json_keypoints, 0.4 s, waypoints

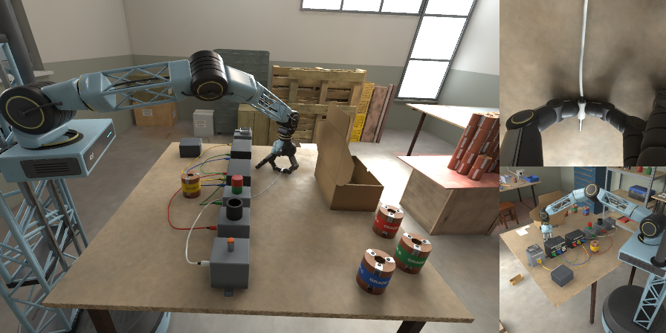R 920 151 782, 0 -1 -100, -76 66 -1, 6, tips 0 -18 156, 30 123 158, 0 12 158, -30 123 158. Base. Camera 488 -835 1360, 23 86 -46, 97 -24 4
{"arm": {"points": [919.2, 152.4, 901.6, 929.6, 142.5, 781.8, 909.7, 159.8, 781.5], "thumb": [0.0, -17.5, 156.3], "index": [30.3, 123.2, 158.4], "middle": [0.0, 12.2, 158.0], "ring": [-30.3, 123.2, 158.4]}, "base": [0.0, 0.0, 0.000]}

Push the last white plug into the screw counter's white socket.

{"arm": {"points": [920.2, 151.9, 936.9, 927.6, 143.7, 817.0, 912.8, 157.1, 816.8], "thumb": [0.0, 2.0, 145.1], "index": [30.3, 111.3, 167.4], "middle": [0.0, -16.1, 138.9], "ring": [-30.3, 111.9, 167.0]}, "base": [0.1, 0.0, 0.000]}
